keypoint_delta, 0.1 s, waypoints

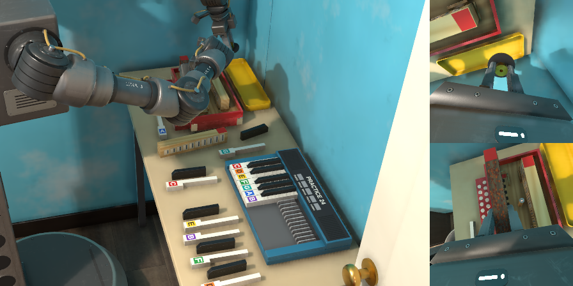R -32 1111 1707, -17 77 62, 96 0 27, 28. L 89 1085 1903, 30 95 13, 20 -19 96, 25. Base. Camera 1223, 2 62 78, 100 -4 0

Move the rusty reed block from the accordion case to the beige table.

R429493505526501507473501493 L500499500494505477504496524 B500500500
